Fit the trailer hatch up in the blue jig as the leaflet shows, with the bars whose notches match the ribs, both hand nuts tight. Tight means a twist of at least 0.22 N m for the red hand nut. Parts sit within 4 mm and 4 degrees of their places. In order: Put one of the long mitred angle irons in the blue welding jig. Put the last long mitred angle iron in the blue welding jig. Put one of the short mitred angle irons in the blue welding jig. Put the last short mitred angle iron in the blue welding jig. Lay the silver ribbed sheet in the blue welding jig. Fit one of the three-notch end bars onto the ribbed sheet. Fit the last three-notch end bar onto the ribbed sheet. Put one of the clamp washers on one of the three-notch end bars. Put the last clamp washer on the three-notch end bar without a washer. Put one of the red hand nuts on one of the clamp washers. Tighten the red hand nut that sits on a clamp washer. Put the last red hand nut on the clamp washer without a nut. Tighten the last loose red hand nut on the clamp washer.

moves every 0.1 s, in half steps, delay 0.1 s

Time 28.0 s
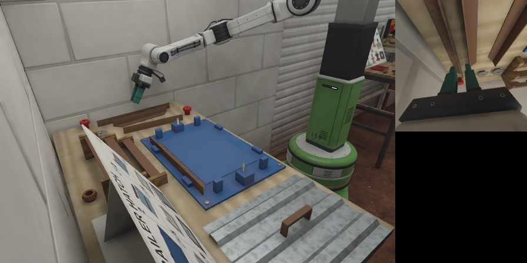C528 R424607524458587473553500415022e529540567

R500512498
R502504498500500500500
hold
R500500500
hold
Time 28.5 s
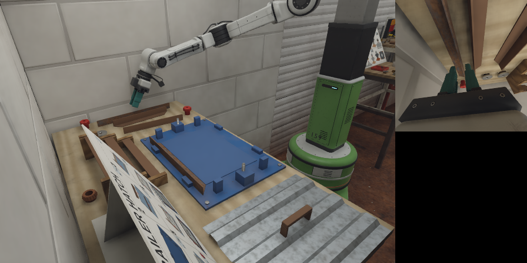C528 R424610524458587473553500415022e529541566

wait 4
R502500498
hold
hold
hold
R500504500
R500510500
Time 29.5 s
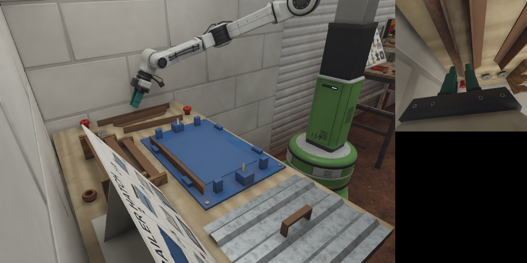C528 R424611524458587473553500415022e529542566

R500520500
R500528500
R500532500
R500532500
R500524500
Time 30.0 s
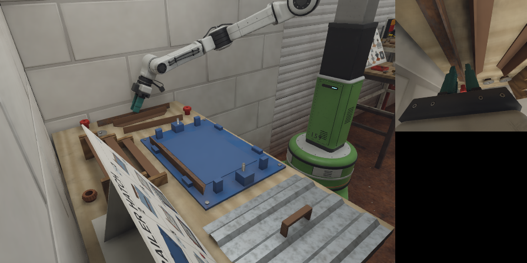C528 R424618524458587473553500415022e529545562

R500516500
hold
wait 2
R500500500500500500478
hold
hold
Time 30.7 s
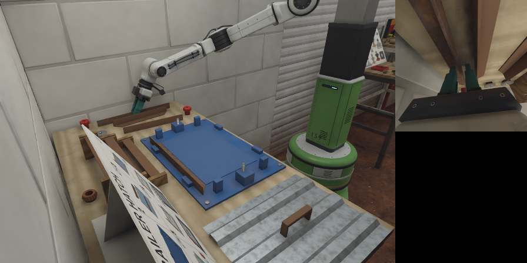C528 R424620524458587473553500415022e529546561

hold
hold
hold
hold
hold
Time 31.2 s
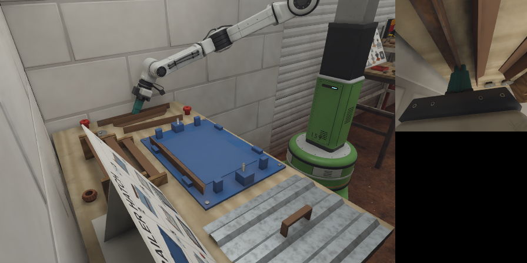C528 R424620524458587473554500416003e529546561

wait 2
R502490500
R502480500e497486514
R498460502
R498450502
R500454502
R500468500
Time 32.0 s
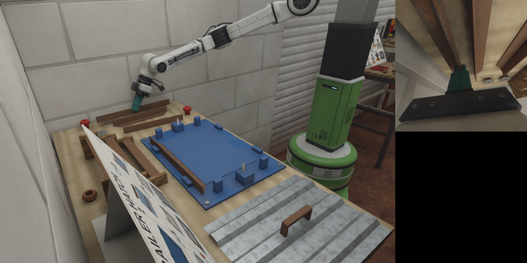C528 R424613524458587474553500415003e528542566

R500482500
hold
hold
hold
hold
R506484496
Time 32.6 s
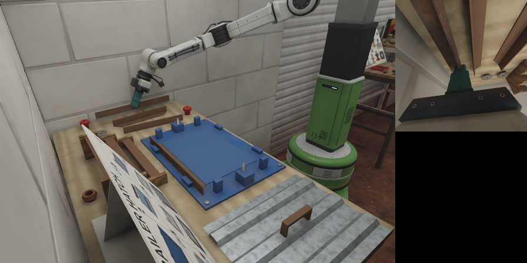C528 R424610524458587473553500415003e529541566

R519470491500496500500
R541458476500484500500
R565454460500474500500e519486553
R579460449500466500500e521488551
R585470447500462500500e521492543
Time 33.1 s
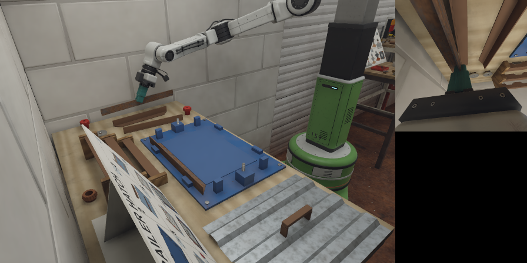C528 R437601516463587467567500426003e533539577

R587476445498460500500e520496535
R589480445498460500500e516496529
R591486445500462500500e515498523
R591488445500462500500e511498519
R591490445500460500500e507498512
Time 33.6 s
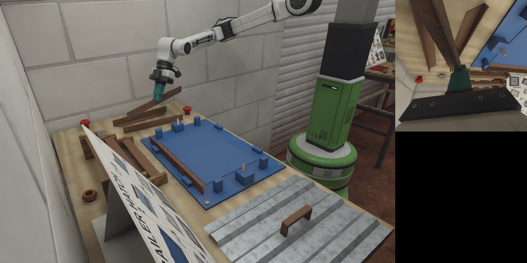C528 R460596501477587456589500454003e537538584

R591492445498460500500e506498508
R591494445498462500500e502498504
R591496447500462500500e498498500
R591498447500462500500e496502494
R591498447500462500500e493500490
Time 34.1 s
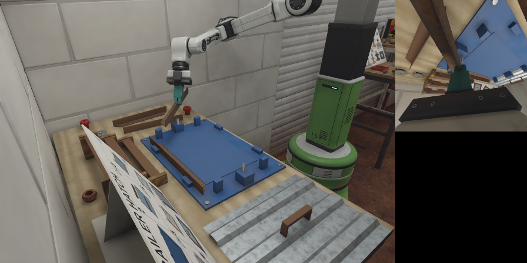C528 R484596486494587451599500488003e538538585

R593500448500462500500e489500483
R591502447500460500500e487500481
R591504447498462500500e485504475
R591508449498462498500e484506471
R589508451500462500500e482506467
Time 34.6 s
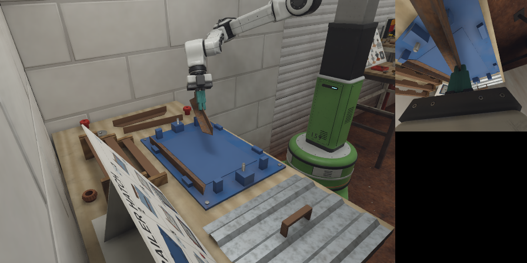C528 R509598472512587452597500525003e534539580

R587512451500462500500e482510461
R589520451500462500500e483514455
R585530453500466500500e485518453
R566544464500476500500e492526459
R543554477498488500500e504532472
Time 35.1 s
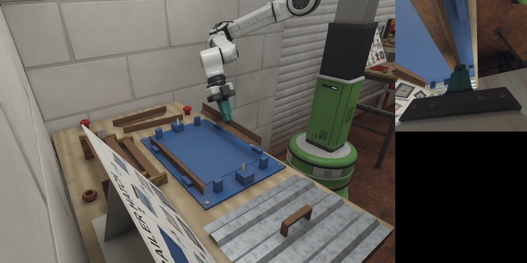C528 R531605459527587458584500554003e530543568

R521544489498496498500
R506526498
R500510502
R500500502500500502500
hold
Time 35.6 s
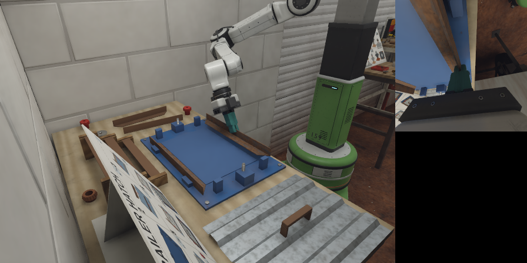C528 R534613458528587458583500555003e531547566

R500496500500500500500
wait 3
R500498502
R500500502
R502508502
R502516502
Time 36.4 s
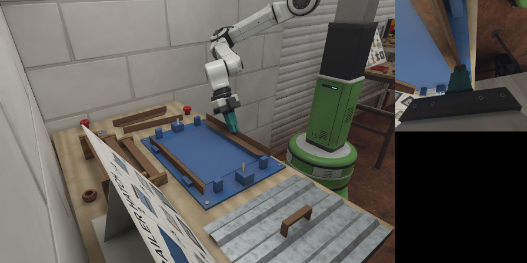C528 R534613458528587459583500555003e532548566

R504514502
R504510502
R502508502
R500508502
R500504500
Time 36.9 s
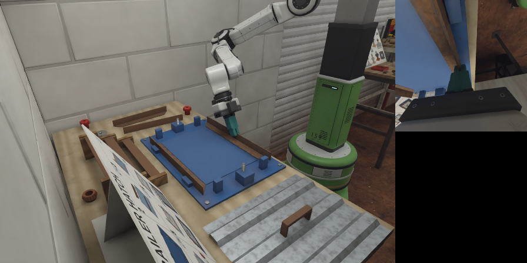C528 R534617458528587458583500555003e533550566

R502500500
hold
R500498502
hold
hold
R500500500500500498514
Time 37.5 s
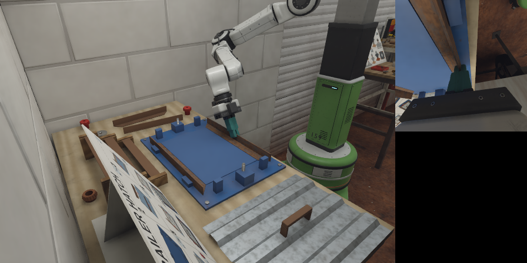C528 R534618458528587458583500555003e533550566

R500500500500500498511
hold
hold
hold
hold
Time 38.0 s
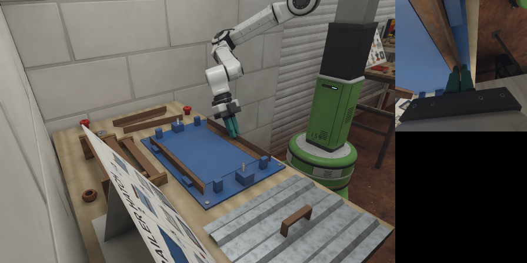C528 R534618458528586458583499555014e533550566

hold
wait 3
R502490500
R502478500
R498456502
R494440504502498502508
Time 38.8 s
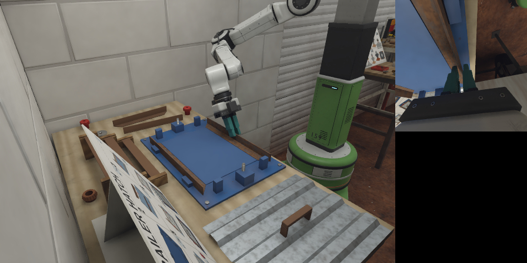C528 R535615458528586459583499555014e532548566

R481438513510488509500
R468448524515478513500
R460462530519472515500
R456472531519472517500e467430476
R452478531517472517500
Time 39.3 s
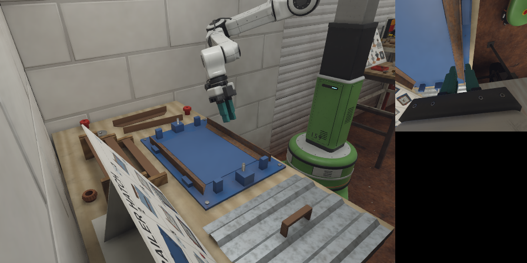C528 R527602464525593473573500568022e524532563

R450482533517472519500
R450486533517472521500
R450490533517472521500
R448492533515472521500
R446492533513472523500
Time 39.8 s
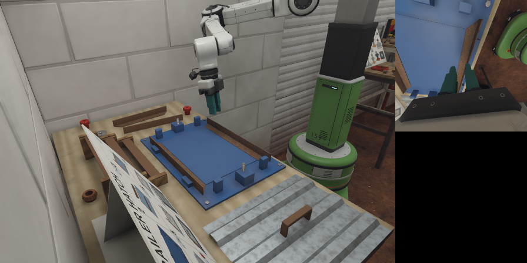C528 R514598473512599493553500585022e520520560

R446492533511472525500e496462502
R446494531511472525500
R446494529509472525500
R446496529507472524500
R444498531506472526500
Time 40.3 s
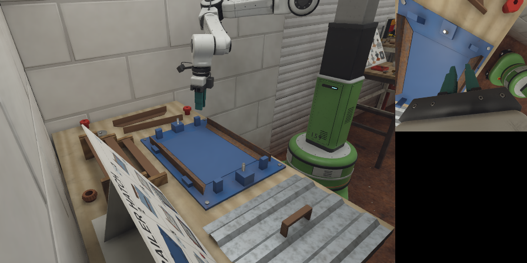C528 R499596481490599503529500596022e520512561

R444498529506472526500
R446498529502472526500
R446500529500472526500
R446502527500472526500
R446504525500472526500
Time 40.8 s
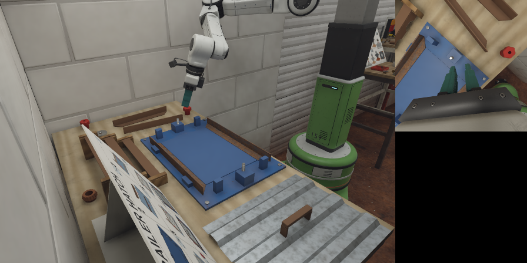C528 R484596489466594501502500600022e522511568

R446504525498472528500e518506539
R448506525496472528500
R449508523494472526500
R449512523492472526500
R451514521490472525500
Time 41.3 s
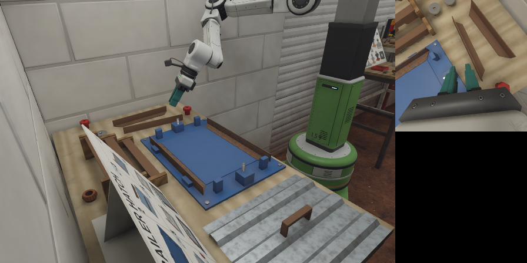C528 R470598496445583487476500597022e528515579

R455522519491472523500
R461536518493478520500
R469548514493484514500
R484542507496492508500
R496528504
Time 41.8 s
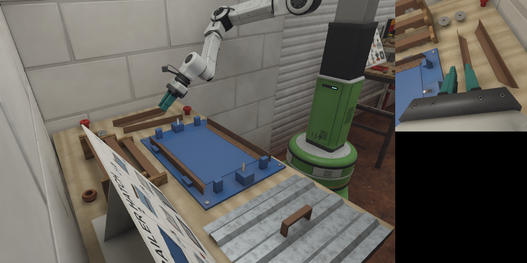C528 R459608500436571470457500590022e534529585

hold
R500504502
hold
R500500500
hold
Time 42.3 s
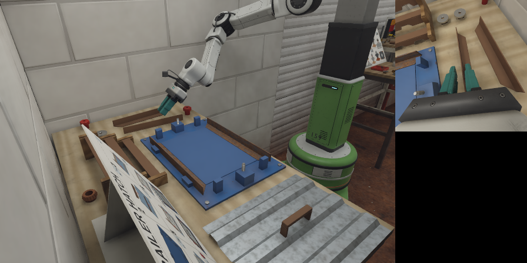C528 R459610501436571470457500590022e535531585

hold
R500506500
R498516500
R498530498498498500500
R500538498
R500532502500500500500
R500522500
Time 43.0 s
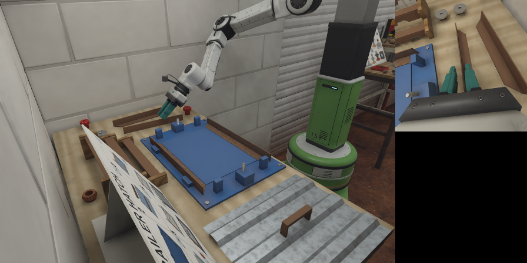C528 R459616500436571469456501590022e536537583

R500510500
hold
hold
R500498500500500500478
hold
hold
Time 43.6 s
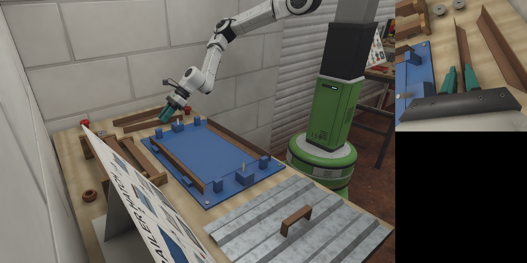C528 R459618500436571469456500590022e536539582

R500500500
hold
hold
hold
hold
R500492500
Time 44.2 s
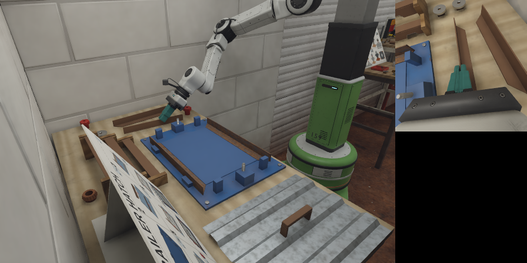C528 R459618500436571469456500590003e536539582

R500480500
R500462500
R500452500
R500456500
R500470500
